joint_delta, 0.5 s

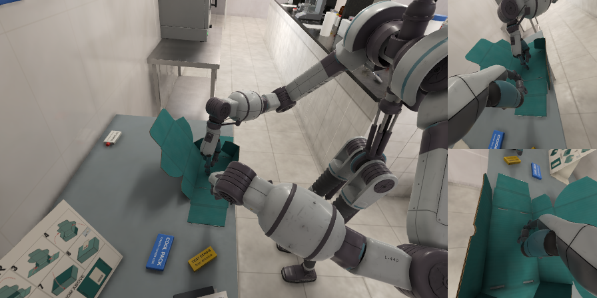R joints 39 22 -41 95 42 -84 -16, 602 -47 819, -17 -24 -96, 51 81 -29, 0, tips 44 96 117, 39 130 152, 8 50 80. L joints 28 51 -23 106 78 -72 -42, 569 283 921, 0 1 -100, -38 92 0, 0, tips 44 -96 117, 40 -136 150, 8 -50 80. Torso joints 560. Base. Camera 605 801 1575, -4 -78 -63, -100 -1 8

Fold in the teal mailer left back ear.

R519487474471475466511500t500500500i503516494m500500500 L643394418231543391310500t500500500i500500501m500500500 T498 B500500500
